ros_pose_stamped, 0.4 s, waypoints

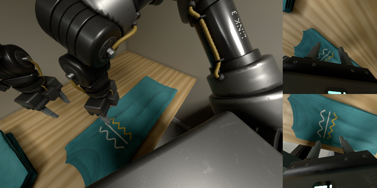R 335 -3 1000, 0 0 -100, 83 -56 0, 60. L 448 178 990, 0 0 -100, 82 -57 0, 59. Base. Head -25 51. Camera 120 -32 1333, 57 -27 -77, -42 -91 0
right_pose: {position: {x: 0.3355, y: -0.0030, z: 1.0005}, orientation: {x: 0.884, y: 0.467, z: 0.001, w: 0.001}}
right_gripper: {position: 0.0604}
left_pose: {position: {x: 0.4477, y: 0.1783, z: 0.9902}, orientation: {x: -0.885, y: -0.466, z: -0.002, w: 0.002}}
left_gripper: {position: 0.0595}
base: {forward: 0.0000, left: 0.0000, turn_left: 0.000}
head: {pan: -0.434, tilt: 0.884}

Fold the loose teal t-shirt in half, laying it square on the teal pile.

right_pose: {position: {x: 0.3353, y: -0.0039, z: 1.0003}, orientation: {x: 0.884, y: 0.467, z: 0.001, w: 0.001}}
left_pose: {position: {x: 0.4480, y: 0.1779, z: 0.9900}, orientation: {x: -0.885, y: -0.466, z: -0.002, w: 0.002}}
base: {forward: 0.0000, left: 0.0000, turn_left: -0.238}
